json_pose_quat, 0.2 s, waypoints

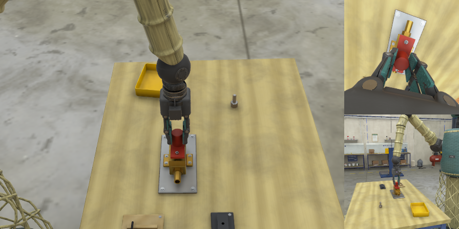R 589 -416 120, 0 0 -100, 78 -63 0, 30. Base. Camera 15 -1209 1026, 44 62 -65, 79 -61 -5
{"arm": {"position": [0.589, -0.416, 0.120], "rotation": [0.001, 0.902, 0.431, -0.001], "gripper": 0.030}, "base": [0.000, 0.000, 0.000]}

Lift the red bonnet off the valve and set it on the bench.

{"arm": {"position": [0.588, -0.416, 0.126], "gripper": 0.020}}
